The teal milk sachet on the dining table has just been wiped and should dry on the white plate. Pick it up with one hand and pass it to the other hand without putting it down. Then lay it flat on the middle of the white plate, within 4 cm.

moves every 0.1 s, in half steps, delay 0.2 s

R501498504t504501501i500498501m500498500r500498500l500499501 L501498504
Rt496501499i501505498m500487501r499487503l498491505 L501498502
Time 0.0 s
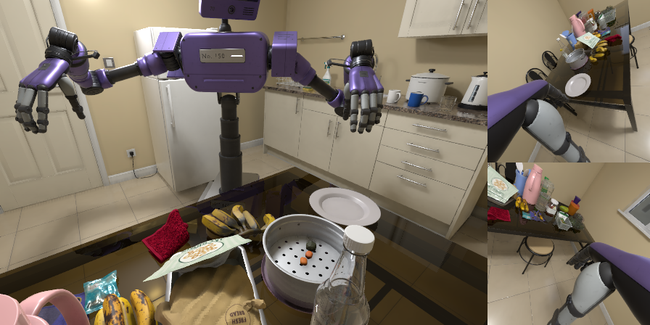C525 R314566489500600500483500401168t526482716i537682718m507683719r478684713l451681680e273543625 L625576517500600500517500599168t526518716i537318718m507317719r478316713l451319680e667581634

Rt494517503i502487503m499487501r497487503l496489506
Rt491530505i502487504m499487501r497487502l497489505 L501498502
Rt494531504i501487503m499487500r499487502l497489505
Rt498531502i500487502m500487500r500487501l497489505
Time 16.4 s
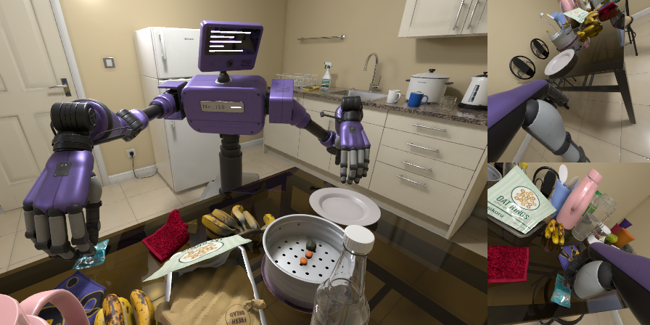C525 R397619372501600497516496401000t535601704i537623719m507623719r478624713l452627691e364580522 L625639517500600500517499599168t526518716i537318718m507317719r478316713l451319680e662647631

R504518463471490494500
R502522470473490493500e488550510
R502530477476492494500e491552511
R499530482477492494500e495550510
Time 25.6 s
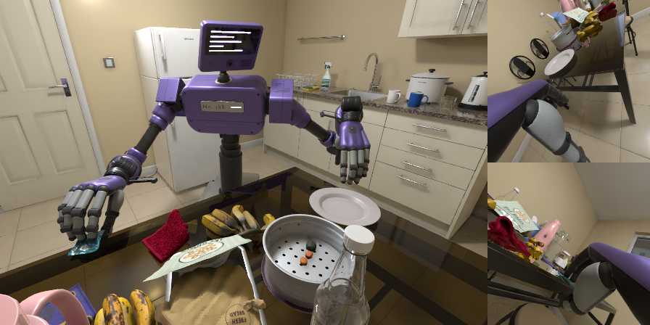C525 R384635394504562421503421438049t526545717i536619719m507619719r478619713l451622691e330661575 L625639517500600501517499599168t526518716i537318718m507317719r478316713l451319680e662647631

R501498498487500499500t500504500i500494500m500495500r500495500l500494500
R501498498489502499500t500504500i500494500m500495500r500495500l500494500
R499498498491502498500t500504500i500494500m500495500r500495500l501494500
R498494501494500500500t500504500i500494500m500495500r500495500l501494500
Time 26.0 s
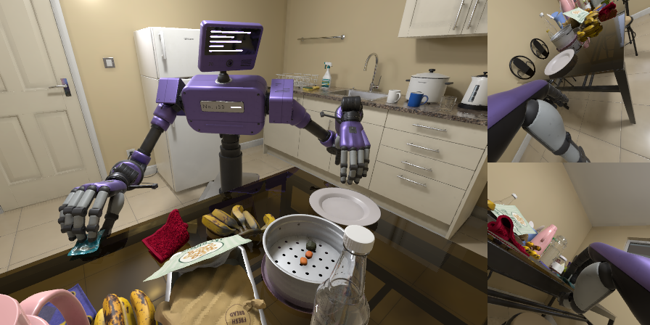C525 R384634393505554416503416446038t526549718i536613720m507614719r478612713l451615691e335667578 L625639517500600501517499599168t526518716i537318718m507317719r478316713l451319680e662647631

R498494501494500500500t500504500i500493500m500495500r500495500l500494500
R496492501t500504500i500493499m500495500r500495500l500495500
R497490503496500499500t500504500i500493499m500495500r500495500l500494500
R497486503t500504500i500493499m500494499r500495500l500494500e506498492
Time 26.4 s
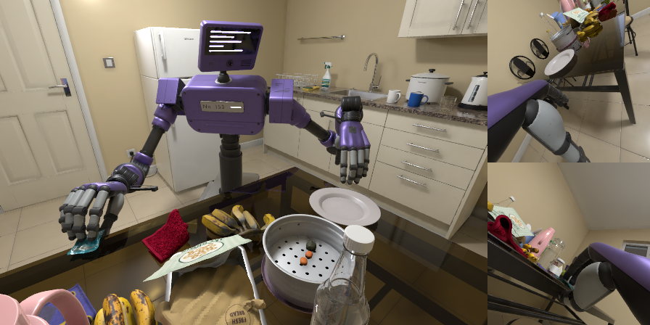C525 R384633393505551414503414449028t527554718i537606720m507608720r478606713l452607691e338669579 L625639517500600501517499599168t526518716i537318718m507317719r478316713l451319680e662647631

R499486502t500504500i500495500m500494500r500495500l500494500e501494489
R500484500t499505500i500495500m500495500r500495500l500494500e498486484
R501482498502502501500t499505500i500495500m500495500r500495500l500494500e492482479
R499482498504500501500t500505500i500495500m500495500r500495500l500494500e491478476
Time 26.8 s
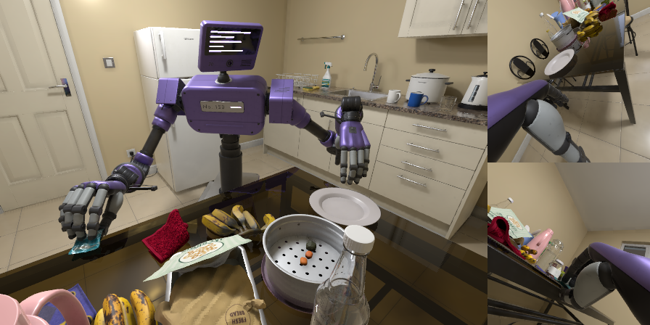C525 R384631393505550413503413450015t527559718i537599720m507601719r478600713l452600691e337668579 L625639517500600501517499599168t526518716i537318718m507317719r478316713l451319680e662647631

R501484498506500500500t500505500i500495500m500495500r500495500l500494500e487476477
R499482498506500500500t500506500i500494500m500494500r500495500e485472477
R500480500509500502500t501508499i500493499m500494499r500495500e480468474
R503476497511498501500t501509499i500493499m500494499r500495500
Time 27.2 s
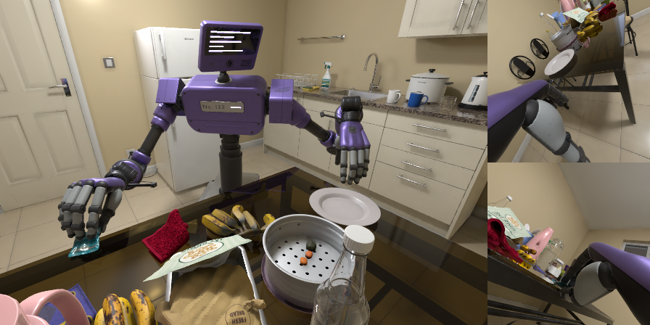C525 R383628392504553416503415447008t525561719i537594720m507596720r478593713l451593691e333664576 L625639517500600501517499599168t526518716i537318718m507317719r478316713l451319680e662647631

R507470494515498500500t501509499m500493499
R509456487516496499500t502508498i500497499m500498499
R513440482517490501500t503516496i499493498m501497498
R513434473521488502500m501497498e478402429
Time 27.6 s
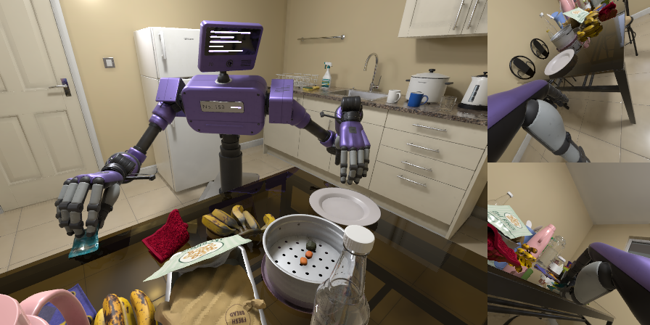C525 R384623391505561421503421439000t525564719i537590720m507590720r478588713l452592691e327654569 L625639517500600500517499599168t526518716i537318718m507317719r478316713l451319680e662647631

R512432470526486503500e503408424
R518434470526482503500t502514496i499491497e516412425
R516442475521482502500t502515496m500497499e511414437
R507462488513488501500t502516495m500497499e506446463
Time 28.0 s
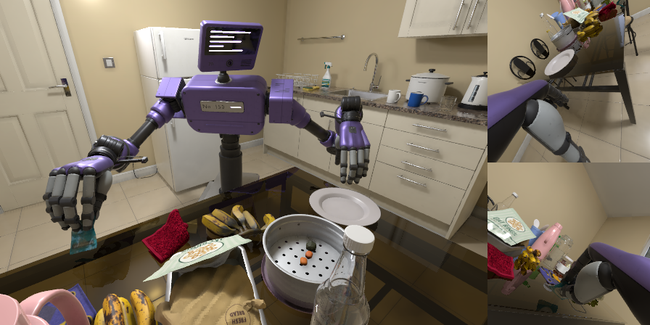C525 R388611385510575435512434426000t525566719i537590720m507590719r478588713l452592691e325634554 L625639517501600500516500599168t526518716i537318718m507317719r478316713l451319680e662647631

Rt502517495i499490497e507484488
Rt502518494i499489496m500496498
R499498502t502519494
Rt502519495m500497499
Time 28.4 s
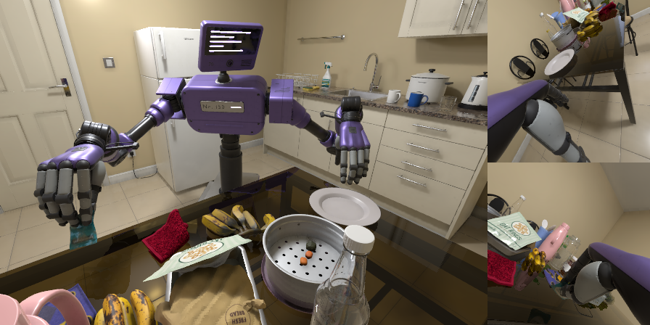C525 R389607383513579441517439422000t525565719i536589720m507589719r478588713l452592691e324625549 L625639517500600501517499599168t526518716i537318718m507317719r478316713l451319680e662647631

R501496502t503514496i500494498m500499500
Rt503513496i500495498
R501496502
hold
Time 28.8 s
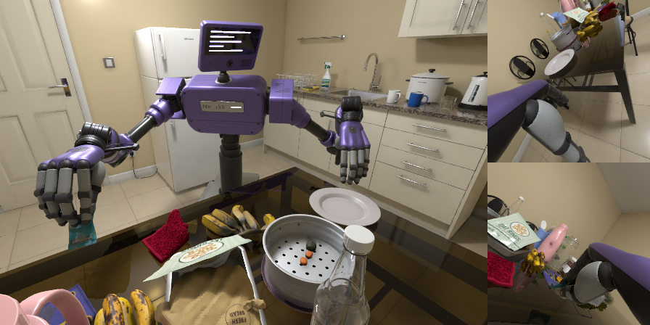C525 R389607383513579440517438423000t525564719i537588720m507588719r478588713l452592691e324626550 L625639517500600501517499599168t526518716i537318718m507317719r478316713l451319680e662647631

hold
hold
hold
hold
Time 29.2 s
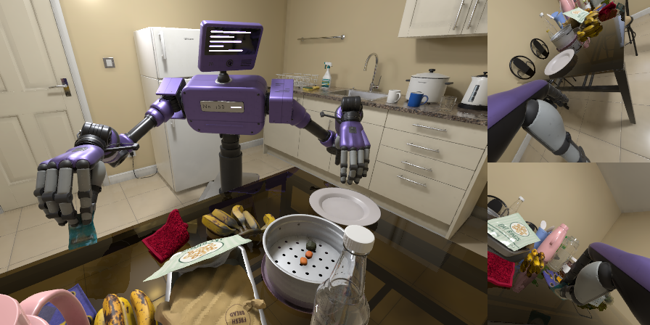C525 R389607383513579440517438423000t524564719i537588720m507588719r478588713l452592691e324626550 L625639517500600501517499599168t526518716i537318718m507317719r478316713l451319680e662647631

hold
R501494502 L501496502
R501484504e519496495 L501488502498500501500e509482489
R501470504498500501500e524488495 L501476502e509472489
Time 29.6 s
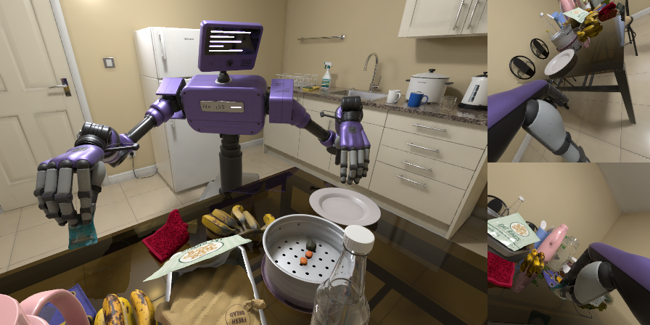C525 R389607383513579440517438423000t525564719i537588719m507588719r478588713l452592691e324626550 L625639517500600501517499599168t526518716i537318718m507317719r478316713l451319680e662647631

R501454504t502515496i499495498e526472497 L501464504e511458488
R501450504t502514497e526462497 L501456502e513450486
R501446504e528456496 L501448502e514444484
R501444504t502516496e526452497 L501444502e516442483
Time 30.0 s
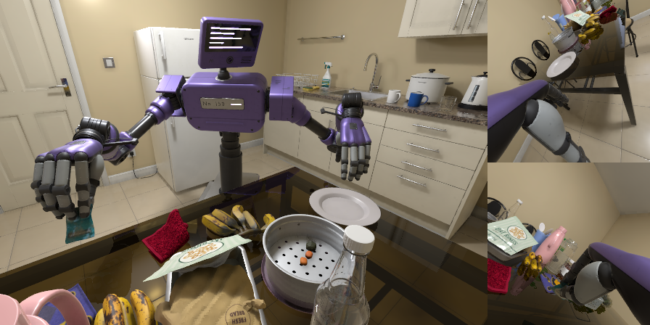C525 R389598383513578439517437424000t525564719i537588720m507588719r478588713l452592691e328621550 L625632517500600500517500599168t526518716i537318718m507317719r478316713l451319680e662641631

R501446502t502514496e524452497 L501446504e513442486
R502448501t502515496e522452498 L501450502e511444488
R501454502t502516495e520454498 L501454502498500501500e510446491
R499458502t502517495i500494498m500498499e519458501 L501458502e510450491
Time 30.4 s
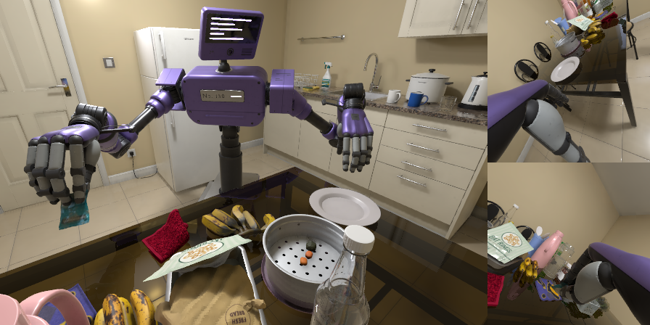C525 R390587383513578439517438424000t525564719i537588720m507588719r478588713l452592691e331611551 L625620517500600500517500599168t526518716i537318718m507317719r478316713l451319680e663631629

R499458502t502514496i500495498m500499499e518458499 L501458504e509450489
R501456502t502515496e518458499 L501458502e509450489
R503456503t502514496e518456499 L501458502e509448489
R501458504t502516496e518456499 L499458504e509448489
